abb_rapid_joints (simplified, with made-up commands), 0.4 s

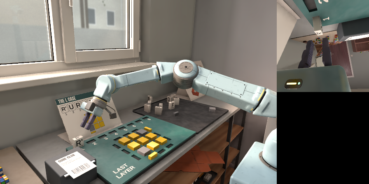R joints -10 70 49 48 -32 63 -77, 679 424 102, -2 60 -80, -100 -2 0, 23. Torso joints 428. Camera 40 817 445, 65 -71 -26, -73 -68 1
MoveAbsJ [-10.3,70.0,49.1,48.2,-31.8,63.1,-76.6], v10, fine, tool0;
g_MoveTo 22.8;
Set_torso [428.5];

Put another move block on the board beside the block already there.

MoveAbsJ [4.0,65.5,52.6,61.5,-34.0,66.1,-86.1], v400, fine, tool0;
g_MoveTo 50.8;
